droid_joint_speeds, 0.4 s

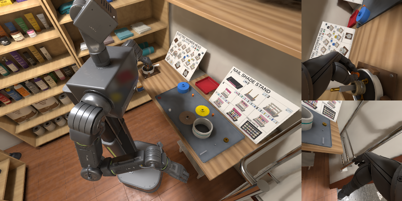R joints -17 18 -9 131 3 -75 19, 379 -199 138, 0 0 -100, 100 0 0, 81, tips 13 -10 103, 18 89 104, 3 90 105, -11 90 102, -24 88 86. L joints -57 12 69 86 91 -45 -84, -23 644 110, -6 35 -94, -98 -21 -2, 5, tips 12 -28 104, 20 -43 105, 5 -49 105, -9 -36 48, -18 -34 44. Torso joints 930. Base. Camera 399 -407 925, -26 60 -75, 96 27 -11

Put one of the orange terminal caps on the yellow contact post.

[0.00, 0.00, 0.00, 0.00, 0.00, 0.00, 0.00, 0.00, 0.000, 0.000, 0.000, 0.000, 0.000, 0.000, 0.000, 0.000, 0.000, 0.000, 0.000, 0.000, 0.000, 0.000, 0.000, 0.15, 0.00, 0.10, -0.14, -0.08, -0.11, -0.11, 1.00, 0.000, 0.000, 0.000, 0.000, 0.000, 0.000, 0.000, 0.000, 0.000, 0.000, 0.000, 0.000, 0.000, 0.000, 0.000, 0.001, 0.000, 0.000, 0.000]
